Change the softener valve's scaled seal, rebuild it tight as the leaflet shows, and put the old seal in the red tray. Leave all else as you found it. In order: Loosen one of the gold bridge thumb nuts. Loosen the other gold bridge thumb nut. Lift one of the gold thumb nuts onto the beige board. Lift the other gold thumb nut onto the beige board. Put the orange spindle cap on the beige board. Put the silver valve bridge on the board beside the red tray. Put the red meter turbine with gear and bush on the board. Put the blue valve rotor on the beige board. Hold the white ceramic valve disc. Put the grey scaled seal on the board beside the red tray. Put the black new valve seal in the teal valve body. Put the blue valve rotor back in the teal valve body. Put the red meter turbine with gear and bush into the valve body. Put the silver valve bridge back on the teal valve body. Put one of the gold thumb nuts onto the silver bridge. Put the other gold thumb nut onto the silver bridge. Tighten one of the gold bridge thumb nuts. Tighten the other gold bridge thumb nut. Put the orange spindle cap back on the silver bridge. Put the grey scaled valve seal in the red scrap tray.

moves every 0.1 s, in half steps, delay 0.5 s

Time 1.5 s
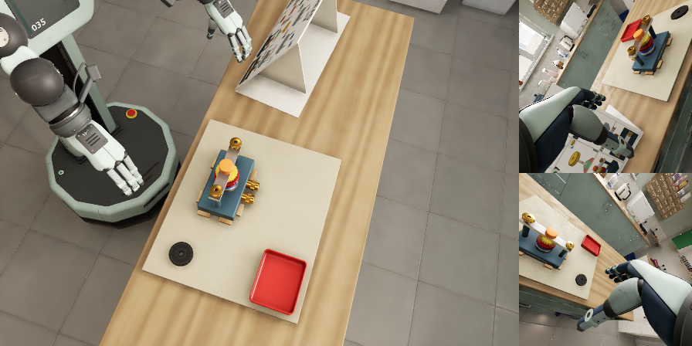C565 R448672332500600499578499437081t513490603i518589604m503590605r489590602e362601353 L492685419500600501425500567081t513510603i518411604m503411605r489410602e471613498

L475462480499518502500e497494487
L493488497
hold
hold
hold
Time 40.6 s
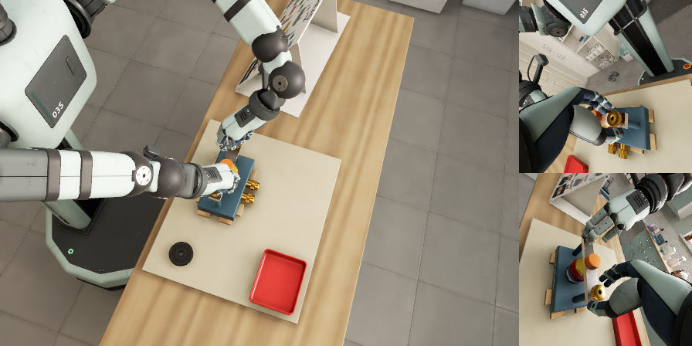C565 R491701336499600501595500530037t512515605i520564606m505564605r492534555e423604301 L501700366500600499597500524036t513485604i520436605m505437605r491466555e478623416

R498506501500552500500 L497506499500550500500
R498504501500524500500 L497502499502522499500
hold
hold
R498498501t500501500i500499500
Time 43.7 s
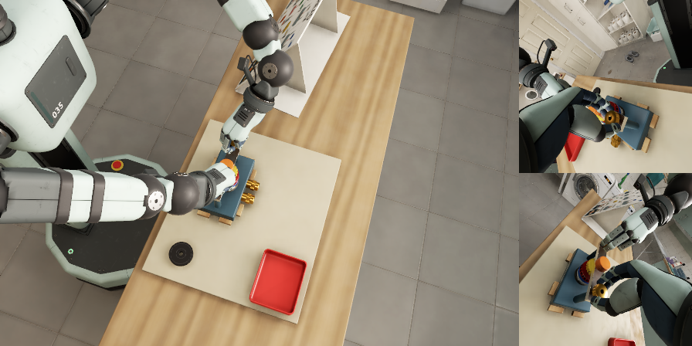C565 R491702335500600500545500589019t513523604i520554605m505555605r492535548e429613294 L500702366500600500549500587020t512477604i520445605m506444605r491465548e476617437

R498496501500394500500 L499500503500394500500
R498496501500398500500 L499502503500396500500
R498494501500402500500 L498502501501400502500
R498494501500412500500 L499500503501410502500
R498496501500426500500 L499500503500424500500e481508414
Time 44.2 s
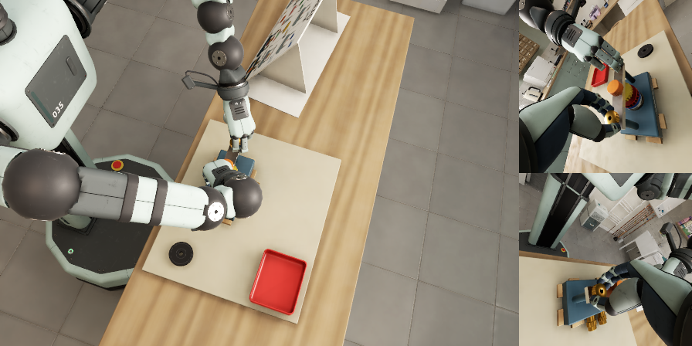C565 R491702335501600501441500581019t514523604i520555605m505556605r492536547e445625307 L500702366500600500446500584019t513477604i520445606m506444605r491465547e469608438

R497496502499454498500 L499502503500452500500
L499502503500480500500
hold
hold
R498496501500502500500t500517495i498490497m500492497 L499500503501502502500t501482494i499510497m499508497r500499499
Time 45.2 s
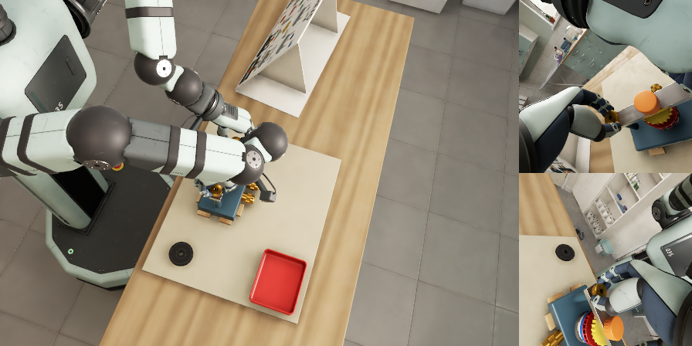C565 R491702336500600500400500491019t513523604i520555605m505556605r492536547e452632325 L500702366501600499400501497019t513477605i520445606m506445605r491465547e460604409

R498494501498550501500t500498500i500502500m500502500 L498494501500550500500t500502500i500497500m500497500
R498494501498574501500t500494500i500507500m500506500r500499502 L498492501500574500500t499506499i500493499m500494500r500500502
R497496502500590500500r500499504 L498494501497592499500i500493499m500494500r500501504
R497496502500600500500r500499505 L498496501497600499500t500504500i500496500r500501505
R497498502500604500500r500499505 L498496501499604498500t500501500r500501505
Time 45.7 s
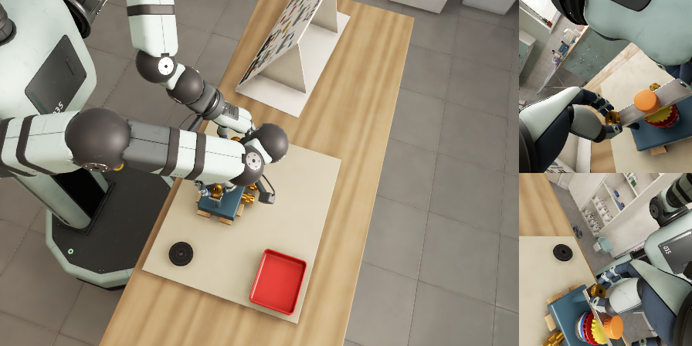C565 R491701336500600500400500499024t513521604i520556606m505558605r492536547e451631323 L500701366500600500400500505024t514480605i520443606m506443605r491465548e461604412

R497498499500606500500r500499504 L499496498499606498500m499500500
R496498497500606500500 L499496498499610498500e531548547
R497498499500606500500 L499498498499610498500
R498498501500606500500e441464453 L498498501500610500500r500500501
R498500501500608500500 L498498501500610500500
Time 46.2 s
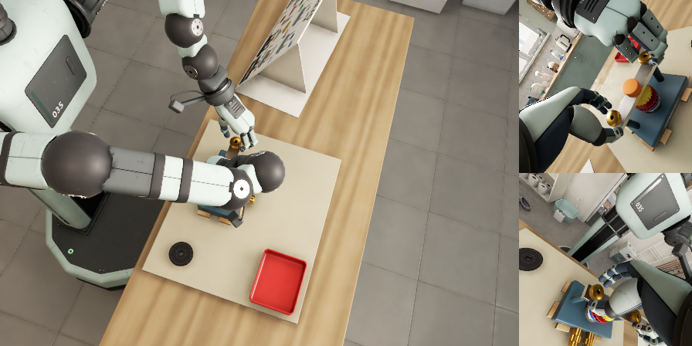C565 R492700336500600500427500569036t513515604i520563606m505563605r492534552e445624307 L500701366500600500431500572036t513485604i520436605m506436605r491466552e469608438

R497500499500608500500 L497498499499608498500
R498498501498608501500 L497498499499608498500
R498498501497606499500 L497500502500608500500
R499498503497606499500 L497500502500608500500
R499500503497606499500 L497500502500606500500
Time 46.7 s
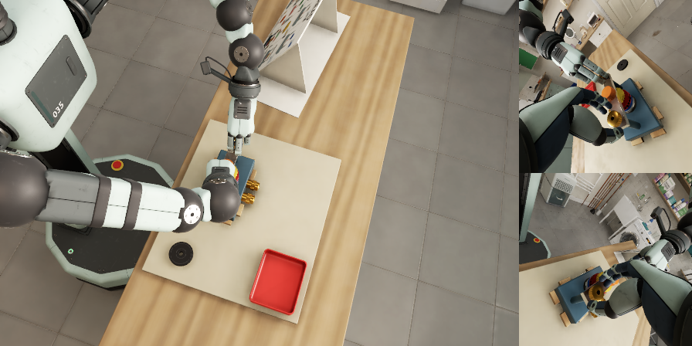C565 R492700336500600500518500598036t513515604i520564606m505564605r492534555e429613294 L500700366500600500524500597036t513485604i520436606m505437605r491466555e476617440

R498500501499604498500 L497498502500604500500
R498500501499606498500e522480609 L497500502502604499500
R499500503498606501500 L497502502502604499500
R499502503500594500500 L497504502500592500500
R499506503499578498500 L497508502500574500500
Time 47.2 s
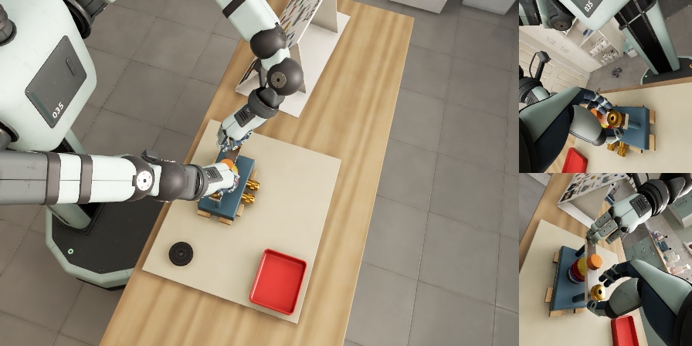C565 R491700336499600500593501538036t513515604i520564606m505564605r492534555e423603303 L501700366500600499595500531036t513485604i520436606m505437605r491466555e478623416

R498506501499548498500 L497506499500544500500
L497502499500516500500
R498500501
hold
Rt500501500i499498500m500499500 Lt500499500i500502499
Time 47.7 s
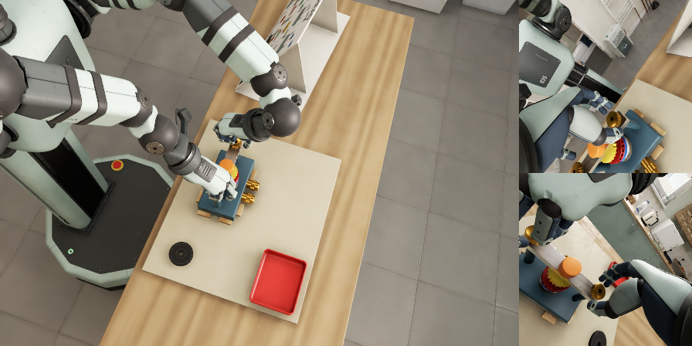C565 R491701336500600501587500450036t513515604i520564606m505564605r492534555e429601330 L500701366499600500583500444036t513485604i520436606m505437605r491466555e471626394

Rt500505500i499494500m500495500 Lt500496500i500505499m500504500
R498500501500498500500 L498498501499498498500t500495500i500505500
Rt499504500i500494500m500495500 Lm500504500
R497500499500498500500t499504500i500494500m500495500 L498500501500498500500t500496500i500504500m500504500
R497500499500496500500t500504500i500494500m500495500 L498500501500496500500i500505500m500504500
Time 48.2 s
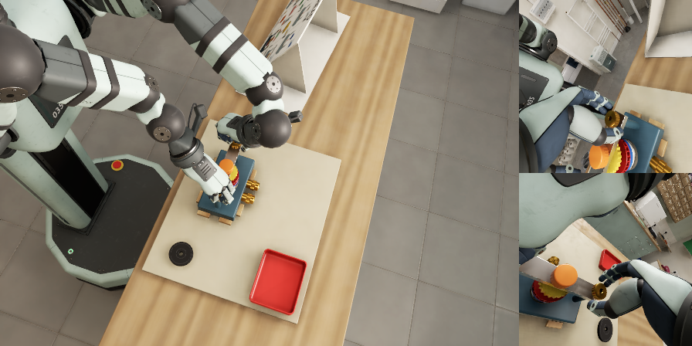C565 R491702336501600500579500438036t513515604i520563606m505563605r492534555e430602332 L500701366499600500575500434035t513485604i520437605m505437605r491466555e470627392

Rt500504500i500499499m500499500 Lt500497500i500505500m500504500
R497500502500498500500i500496499m500498499 L497498502500498500500t500496500i499500500m500499500
R497500502500496500500t501511497i499492498m500494498r500500499 L497498502500496500500t500495499i499503499m500502499
Rt502519494i498487496m499489496r500500497 Lt501486496i499507498m500506498r500500498
R497498502500496500500t502521492i498486495m499488495 L497500499500496500500t502478493i499511497m500510497
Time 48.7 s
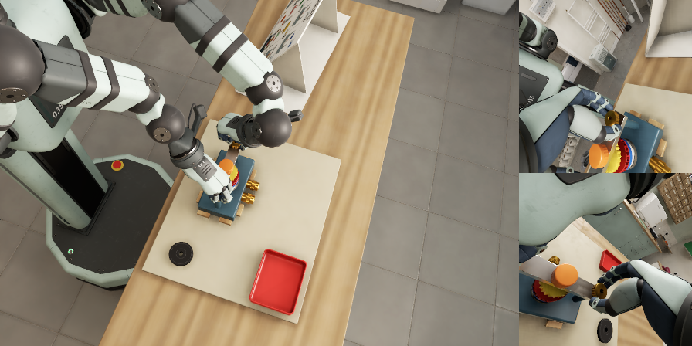C565 R492702336501600500580500440023t512521605i520556606m505557606r492534555e430602332 L501701366500600500576500435024t513479604i520444605m505442605r491466555e470626393

R497498502500490500500t502522492i498486495m499488495 L496498500500490500500r500500497
R497498502500478500500t502519494i498487496m500489496r500500498 L497498502500478500500t502479493i498512497m500511496
R497498502500452500500t502521493i498486496r500500498 L497498502500452500500t501481494i498510497r500500498
R497500502501422502500r500500498 L496498500500422500500t501486496i498508498m500508498r500500498
R497500502503404501500r500500498 L498498501500404500500r500500498
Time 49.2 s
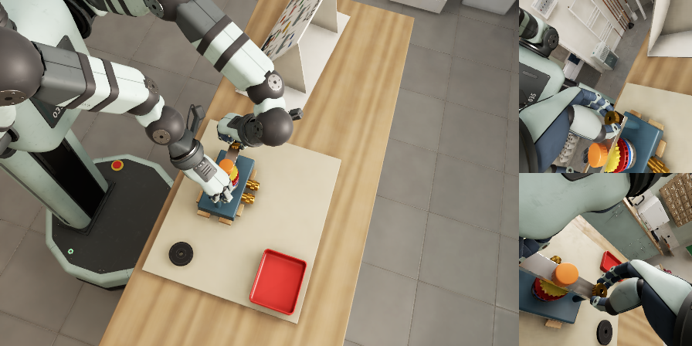C565 R492702336500600500582500442020t512523604i520555606m505555605r492534553e429602331 L501701366500600500578500438020t513477604i520445605m505444605r491466554e471626394

R497498502503398501500m500488495r500500498 L498498501500398500500r500500498
R497498502502392499500 L498498501500394500500m499508497r500499498
R497498504502388499500 L498498501500390500500t502483495i499509497m499509496r500499498
R497498504502384499500r500501499 L500498500500386500500t502484495
R497498504502382499500 L500498500500384500500t502482494i498510497m500509496r500499498
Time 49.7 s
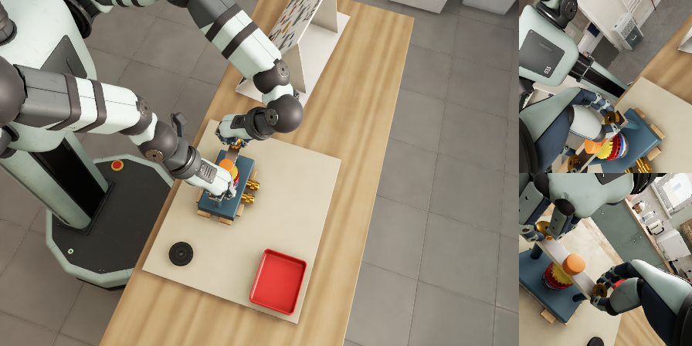C565 R492702336500600500600500492019t512523604i521554606m505555605r492534550e426601315 L500701366500600500599500486020t513477604i520446606m506444605r491466551e477625406

R498496501503380498500 L501498502500382500500t501479493m500510496
R498496501502378499500 L501500502500380500500t501478492i498511496r500499499e479480576
R498496501502380499500t504523492m499490496r500501499 L500500500500380500500
R498496501502380499500 L501500502500380500500
R497496499502382499500 L501500502500382500500
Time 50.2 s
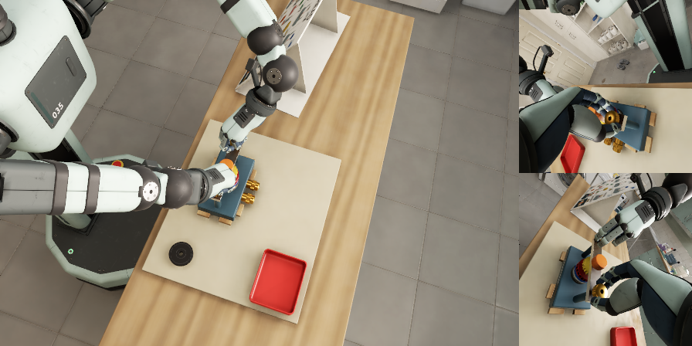C565 R492702335500600500559500581019t511522604i521553606m505555605r492534548e426610294 L500702366500600500563500578019t514477604i521446605m505444605r491465548e477618431

R497496499500390500500 L501500502500388500500e478466453
R497496499499396498500 L501500502500394500500
R497496499499398498500 L499500503500398500500e472470398
R497496499500400500500 L499500503502398499500
R497496499500410500500 L499500503500406500500
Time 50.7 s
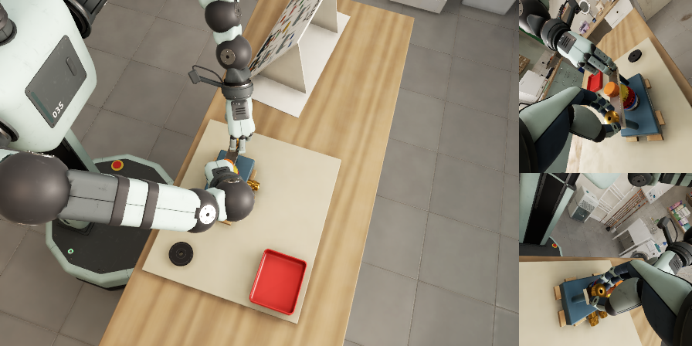C565 R492702336500600501453499588019t514522604i521554606m504554605r492535547e442623303 L500702366499600500459499591019t513477604i521446605m506444605r491464547e470611441

R497496499500422500500t501522492r499501500 L500500504500418500500
R498496501498448501500 L500500504500446500500
L500500504500476500500
hold
hold
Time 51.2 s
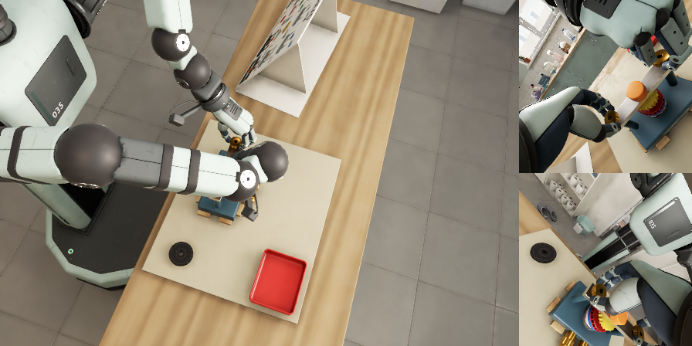C565 R491702336500600501401500514019t514522604i521554606m504554605r492535547e451631320 L500701366500600499402500521019t513477604i521446605m506444605r491464547e461603416

Rt500515496i498491497m500493497 L500500504501502502500t501486496i498507498m499507498
R498496501499502498500t500504499i500498499m500498499 Lt500497500i499502500m500502500
R498496501499504498500t500499500i500501500m500501500 L498500505500504500500t500501500i500499500m500499500
R498496501500506500500 L498500505500506500500
R497494502500512500500t500499500 L497500504500514500500i500499500m500499500
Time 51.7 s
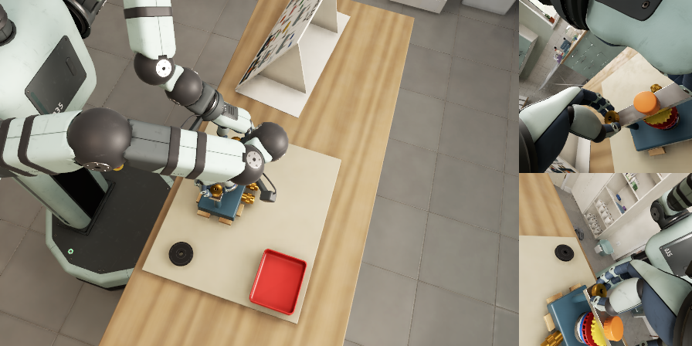C565 R491702336500600500400500491019t513522604i521554606m504554605r491536547e452632325 L500701366500600499400500497019t513477604i521446605m506444605r491464547e459604408

R497494502500526500500i500501500m500500499 L498498501500526500500t499500500i500499500m500499500
R497494502500550500500t501497500i500504500m500503500 L498494501500550500500t499503500i500497500m500496500
R498494501500574500500t500493500i499510499m500508500r500499503 L498492501498574501500t499507500i500492500m500493500r500501503e533506596
R498494501500590500500t500494500i499508499m501507500r501498505 L498492501498592501500t499505500i499493500m500495500r500501504e542520619
R497496502500598500500t500497500i499504500m501504500r501498506 L498496501499600498500i499496500r500501504e542534619
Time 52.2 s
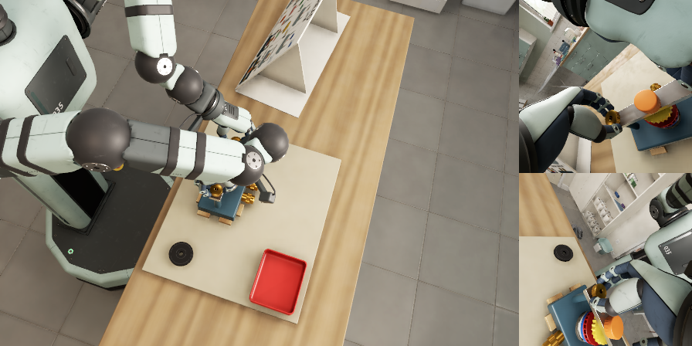C565 R491701336500600500400500496023t513520604i521556606m504557606r491536547e452632324 L500701366500600500400500502023t514480605i521444605m505443605r491464547e459603410

R497498502500604500500r500499505 L498496501499606498500i499499500r500501505
R497498502500606500500i500499500 L497496499499606498500
R497498499500608500500r500500502 L499496498497608499500r500500503
R497498499500608500500e443462443 L499498498497610499500
R497500499500606500500 L498498501499610498500
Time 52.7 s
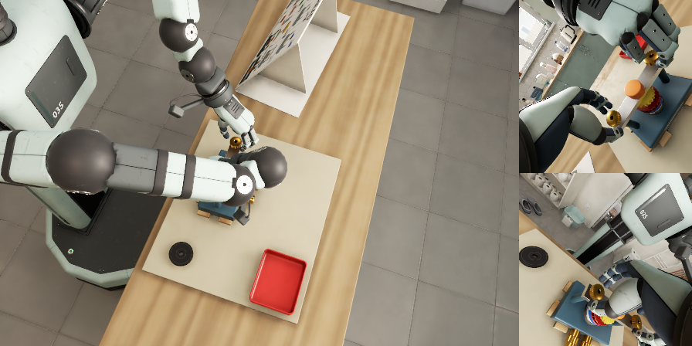C565 R492700336500600500421500561037t513514604i520565605m505564605r492534551e447627310 L500701366500600500425500566036t513485605i521436605m505437605r491465551e467606433

R497500499500606500500 L498498501500608500500
R498498501500606500500 L497498499500608500500
R498498501500606500500 L498500501499608498500
R498498501497608499500 L498498501499608498500
R498498501497608499500 L497498502500608500500
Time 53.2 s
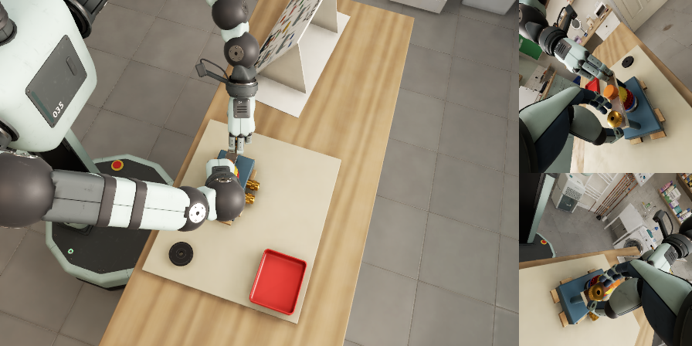C565 R492700336500600500509500600037t513514604i520564605m505564606r492534555e432615295 L500700366500600500514500599036t512485605i520436605m505437605r491466555e474616442

R499498503497604499500 L495498503500606500500
R499500503500602500500e517470591 L497500502502604499500
R499500503500604500500 L497500502502604499500
R498500501497606499500 L496502500500604500500
R499504503497596499500 L496506500500592500500
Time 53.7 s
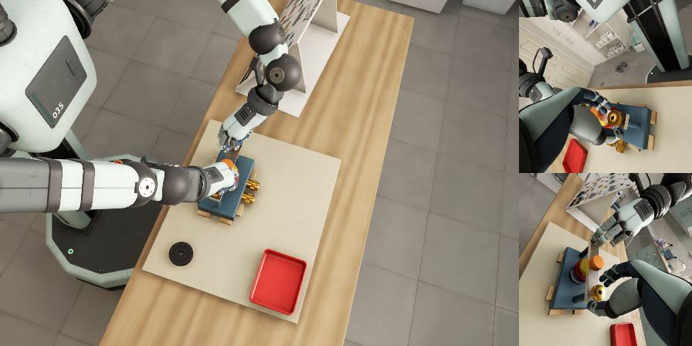C565 R491700335499600500589500546037t513514604i520564605m505564606r492534555e422605298 L501700366500600499591500541036t512485605i520436605m505437605r491466555e478621421

R499506503499578498500 L497508502499574498500
R498506501500548500500 L498506501500546500500
hold
R498500501500504500500
hold
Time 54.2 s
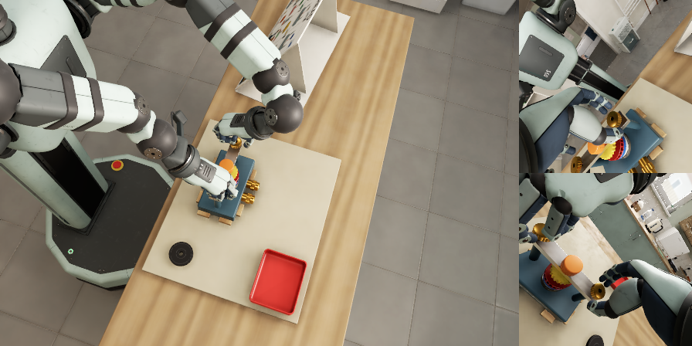C565 R491701336500600500590500456037t513514604i520564605m505564606r492534555e427600327 L500700366500600500587500450036t512485605i520436605m505437605r491466555e473626397

hold
R498498501500498500500t500501500i500499500m500498500 Lt500498500i500501500m500501500
R498500501500496500500t500505500i500495500m500495500 L496500500499498498500t500495500i500505500m500504500
R497500499500496500500m500494500 L497500499499496498500t500495500i500505500m500505500
Rt500505500i500495500m500494500 Lt500495500i500506500m500505500
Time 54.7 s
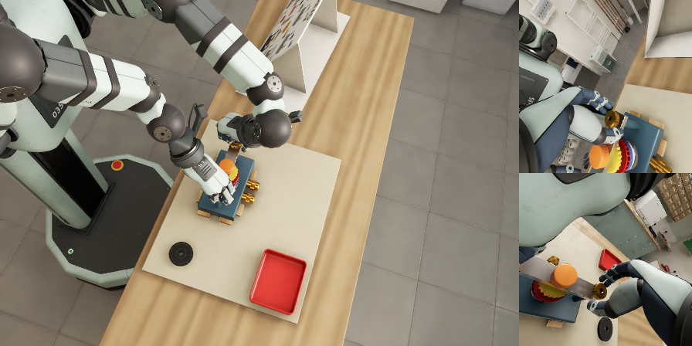C565 R491702336500600500578500438037t513514604i520564605m505564606r492534555e430602333 L501701366499600500575500433036t512485605i520436605m505437605r491466555e470627393

R498498501500498500500t500504500i500494500m500494500 L498498501500498500500t500495500i500506500m500505500
R498498501500496500500t500504500i500495500m500494500 L497500502500498500500t500495500i500506500m500505500
Rt500504500i500499500m500500499 L497500502500496500500t500499500i500501500m500501500
R497500502500498500500t500501500i500498500m500498499 Lt501491498i499504499m500503499
R497500502500498500500t500508497i499493498m500493497 L497500499500498500500t502483494i498508497m500507497r500500498
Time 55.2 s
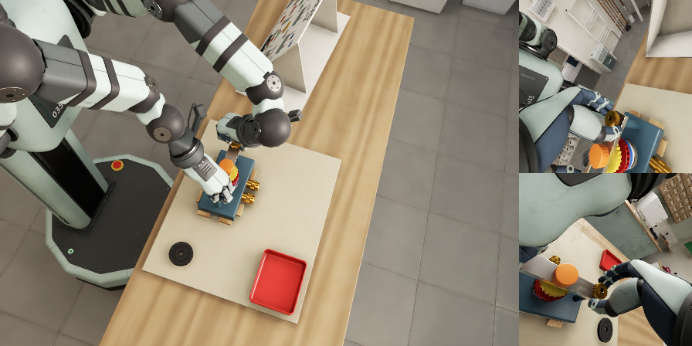C565 R491702336500600500580500440027t513519605i520559605m505558606r492534555e430602332 L500701366500600499576500435026t513480605i520442605m505442605r491466555e470626393

R498500501500494500500t501516495i498489497m500489496r500500497 L497498499500496500500t502477492i498511496m499510496
R497498502500486500500t501522493i498487496m499487495 L497498502500486500500r500500498
R497498502500474500500 L497498502500474500500i498513496m499511496r500500498
R497498502500446500500r500500498e491498436 L496498500500446500500t502478493r500500498
R497498502502418499500r500500498 L496498500500418500500r500500498
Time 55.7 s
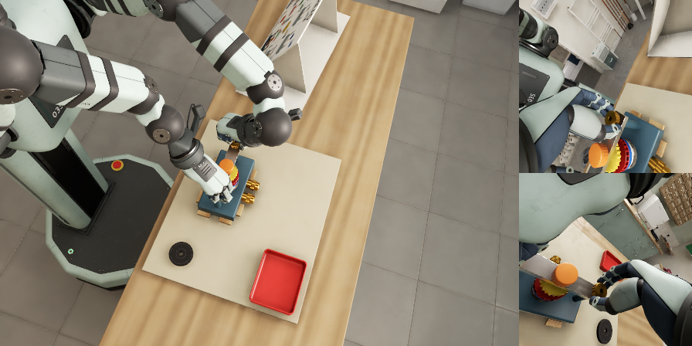C565 R491702336500600500581500441022t513522604i520556606m505556606r492534555e429602332 L500701366500600500577500437021t513478604i520445606m505444605r491466554e471626393

R497500502503402501500r500500498 L498498501500402500500
R497498502502398499500 L498496501500398500500t502478492i498511497r500499498
R497498504502392499500r500500498 L498498501500394500500
R497498504502386499500 L498498501500390500500
R499498503502384499500 L498498501500386500500i498512496r500499498e501480603
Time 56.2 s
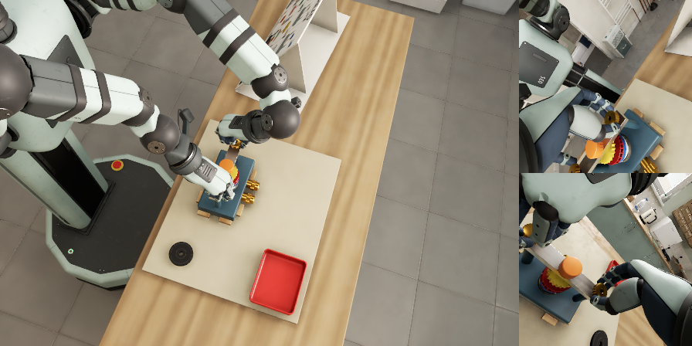C565 R492702336500600500597500477019t513523604i520555606m504555605r492534551e427601319 L500701366500600500596500472019t512477604i520446605m504445605r491466551e475626402

R499496503502380499500t503521492r500501499 L498498501498382501500
R499496503501380497500 L498498501498380501500
R498496501503380496500 L500500500500380500500
R498496501502378499500t501522492m501490496r500501499 L500500500500380500500
R498496501502378499500 L500500500500380500500
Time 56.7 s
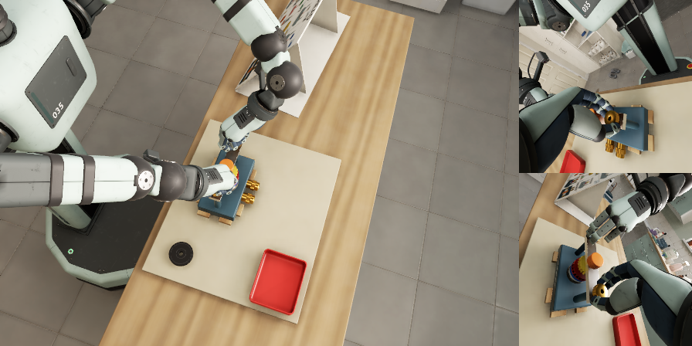C565 R492702335499600500572501570019t512523604i520554605m504555605r492534549e425609294 L500702366500600500575500566019t512477604i520445605m504445605r491464549e478620428

R497498499500384500500 L498500501500384500500
R497500499500390500500 L500500500500390500500e478466446
R497498499500396500500 L500500500500394500500
R497498499500400500500 L498500501501396502500e474470393
R496498500500402500500 L499500503501400502500
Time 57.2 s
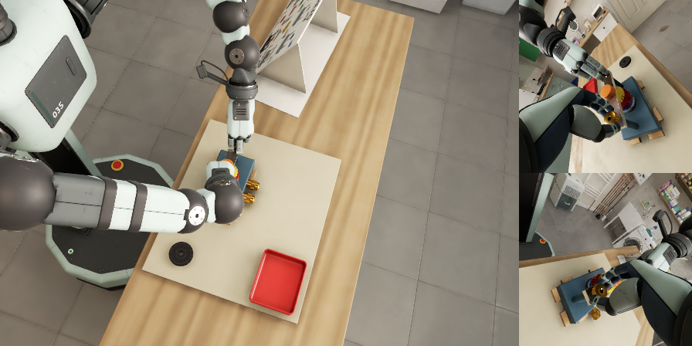C565 R492701336501600501469500595019t514523604i520554605m505554605r492536547e439620300 L500702366499600500475500597019t512477604i520445605m504445605r491464548e472613443

R497498502500412500500 L499500503500410500500
R498498501500426500500 L499500503500422500500
R498496501499456498500 L499498503500452500500
R497494502499484498500 L497494504
R497490502500498500500 L497492504t500479493m501510496r500500499
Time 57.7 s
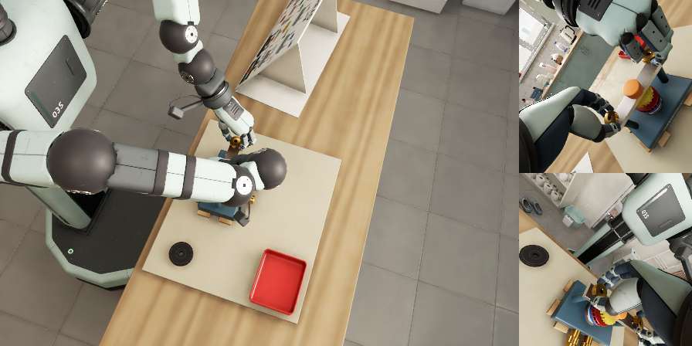C565 R491701336500600501404500527019t513523604i520554605m505555605r492536547e450630318 L500702366499600500406499534019t513477604i520445605m504445605r491464548e464604421

R497488502 L499490503500500500500
L498490501
hold
hold
hold
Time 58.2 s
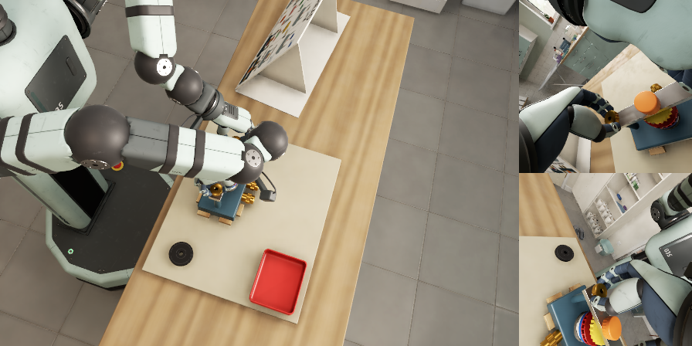C565 R491700336500600501400500490019t513523604i520554605m505555605r492536547e451631325 L500701366500600500400500497019t513477604i520445605m504445605r491464547e460604409

R498484501 L498486501
R497472499500506500500 L499476503500504500500
R496470497499532498500 L501478513500522500500t504478493
R494476497498562501500 L503494526500540500500
R493482492498590501500 L510520542499552498500
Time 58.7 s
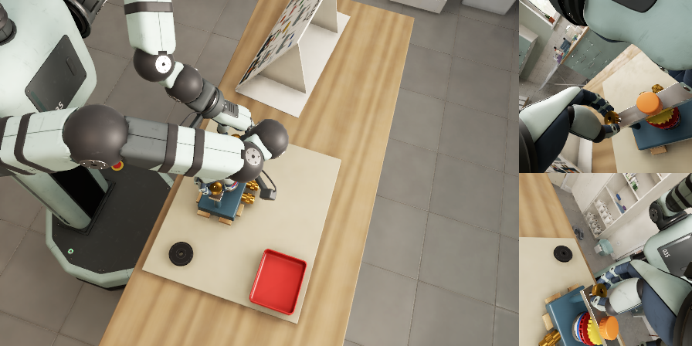C565 R491699336500600501400500491019t513523604i520554605m505555605r492536547e451630325 L500700366500600500400500497019t510477604i519446605m505444605r491464547e459603410

R492490486500606500500 L514548554499558498500
R492498482500610500500 L516568557499564498500
R489506481500608500500 L514578554499568498500e554568607
R486512480500606500500 L506582536499546498500e546564557
R485518478500608500500e435470429 L501578513e542558506
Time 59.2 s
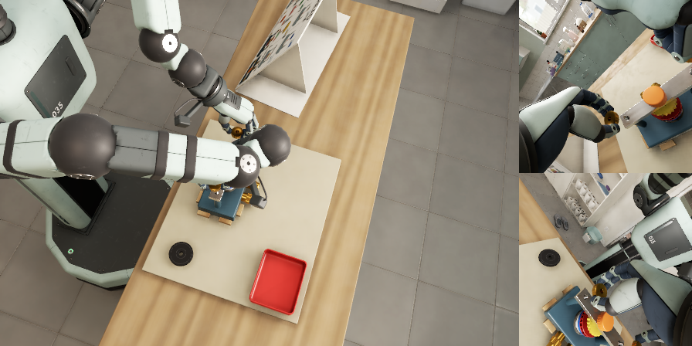C565 R491693335500600500405500532019t513523604i520554605m505555605r492536547e448626315 L502698371500600500403500522020t511477604i519446605m505445605r491464547e462602423

R487526473500610500500 L497568499502504499500
R488534470500610500500 L496556497
R488540475500610500500 L497540499t505478492
R489544481498610501500 L498526501
R490550483498610501500 L498512501
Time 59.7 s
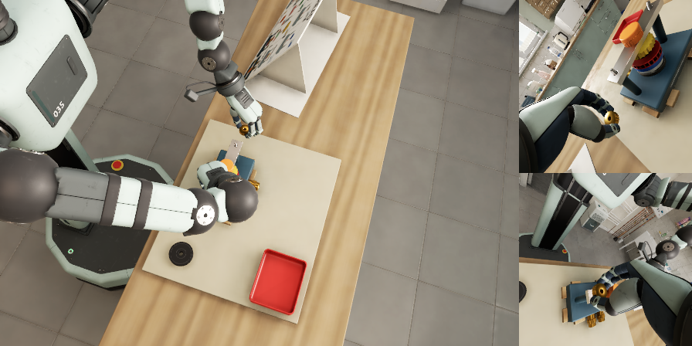C565 R489696330500600500478500598019t513523604i520554605m505555605r492536547e433616295 L505719382500600499421501562020t511477604i519446605m505445605r491464547e475617442

R493556483497610499500
R496562484497610499500e532506521
R498564488497604499500e557516539
R499562494499570498500e560530533
R500558500499530498500e550540515
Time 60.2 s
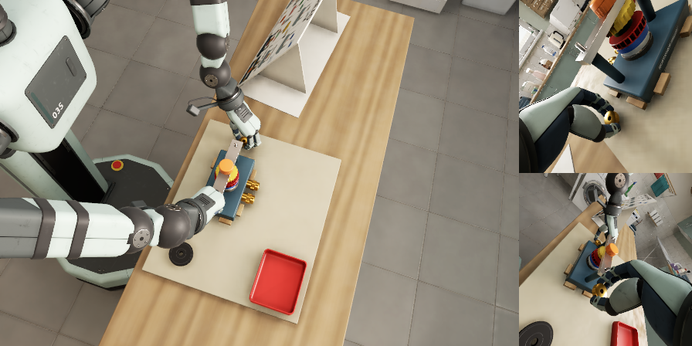C565 R486708322499600501572500569019t513523604i520554605m505555605r492536547e420612285 L505728382500600500422500562019t512477604i520445605m505445605r491464547e480623439

R501546502
R500532500
R498516501
hold
hold
